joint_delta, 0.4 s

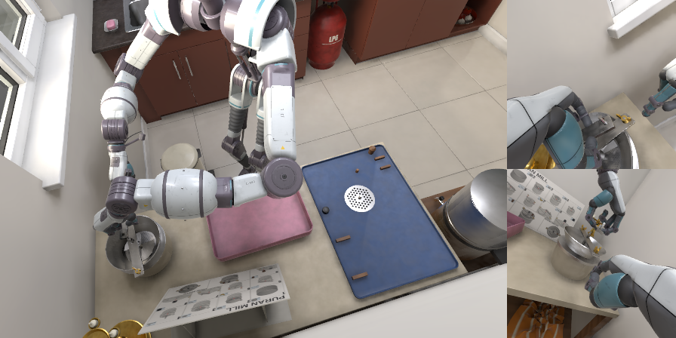R joints 40 44 -39 117 33 -52 20, 656 -119 101, 22 14 -97, 83 50 26, 0, tips 45 96 117, 40 136 150, 8 50 80. L joints 80 35 -63 94 60 -67 14, 782 54 207, -3 2 -100, -78 62 4, 10, tips 24 -36 133, 27 -76 135, 9 -56 79. Torso joints 514. Base. Camera 752 675 1113, -37 -35 -86, -56 83 -9

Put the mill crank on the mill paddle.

R500501500499502502499500t500500500i500499500m500500500 L489498496495488516500490t501491497i501510496m500501501 B500500500
